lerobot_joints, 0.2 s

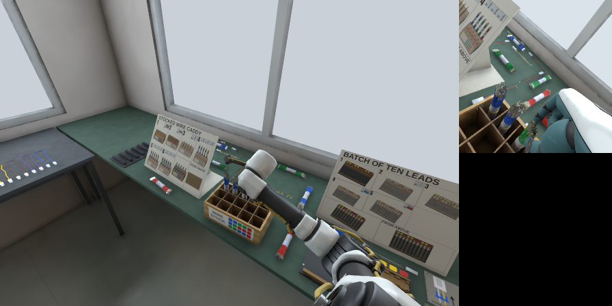R joints 8 48 107 20 -80 63, 479 -499 933, 15 7 -99, 65 -76 5, 10, tips 14 31 124, 15 66 125, 7 45 63, -10 43 57, -22 37 54. Torso joints 345. Base. Head -40 32. Camera 79 -63 1466, 63 -55 -55, -64 -76 2
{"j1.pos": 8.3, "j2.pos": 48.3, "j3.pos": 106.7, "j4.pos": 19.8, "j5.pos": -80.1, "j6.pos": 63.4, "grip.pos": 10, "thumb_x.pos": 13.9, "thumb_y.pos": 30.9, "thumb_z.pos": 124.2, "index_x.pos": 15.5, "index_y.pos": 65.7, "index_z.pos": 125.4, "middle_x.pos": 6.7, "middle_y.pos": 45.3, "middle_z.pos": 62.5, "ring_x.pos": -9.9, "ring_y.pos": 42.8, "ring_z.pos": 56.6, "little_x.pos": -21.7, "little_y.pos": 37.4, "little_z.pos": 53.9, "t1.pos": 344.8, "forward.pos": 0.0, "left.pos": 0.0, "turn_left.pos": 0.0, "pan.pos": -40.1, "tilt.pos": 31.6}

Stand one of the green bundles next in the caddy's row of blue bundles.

{"j1.pos": 8.3, "j2.pos": 48.4, "j3.pos": 106.8, "j4.pos": 19.9, "j5.pos": -80.1, "j6.pos": 63.4, "grip.pos": 0, "thumb_x.pos": 13.9, "thumb_y.pos": 33.9, "thumb_z.pos": 123.2, "index_x.pos": 15.5, "index_y.pos": 63.7, "index_z.pos": 124.4, "middle_x.pos": 6.6, "middle_y.pos": 45.4, "middle_z.pos": 62.5, "ring_x.pos": -10.1, "ring_y.pos": 42.5, "ring_z.pos": 56.6, "little_x.pos": -20.9, "little_y.pos": 38.0, "little_z.pos": 53.5, "t1.pos": 344.8, "forward.pos": 0.2, "left.pos": -0.1, "turn_left.pos": 0.0, "pan.pos": -40.0, "tilt.pos": 31.6}
